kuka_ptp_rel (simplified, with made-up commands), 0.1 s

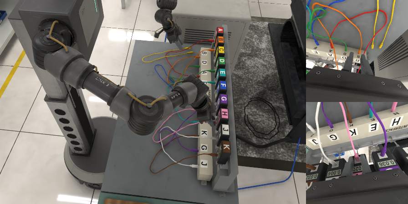R joints 75 30 -91 83 -58 -34 134, 672 -224 179, 50 0 -86, 1 100 0, 22. L joints 66 51 -95 115 -52 -49 138, 513 299 137, 50 0 -86, 1 100 0, 22. Torso joints 929. Base. Camera 473 -879 1178, -6 59 -81, 99 11 1

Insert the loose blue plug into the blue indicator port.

R: PTP_REL {A1 0.05, A2 1.01, A3 0.38, A4 3.52, A5 -1.97, A6 -1.16, A7 2.72}
L: PTP_REL {A1 0.12, A2 -1.26, A3 -0.30, A4 -0.03, A5 0.76, A6 0.42, A7 -2.36}
